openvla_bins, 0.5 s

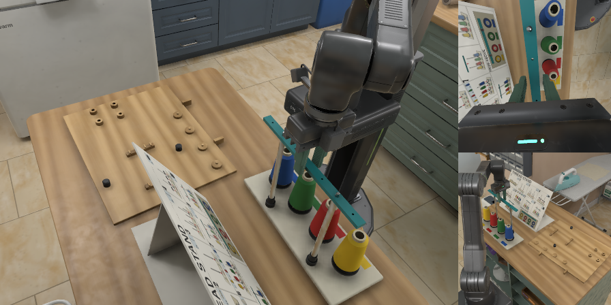R 149 21 711, -5 69 72, 89 -30 35, 31. Base. Camera 764, 4 -70 -72

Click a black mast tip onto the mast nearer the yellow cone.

121 101 111 128 126 126 71 128 128 128
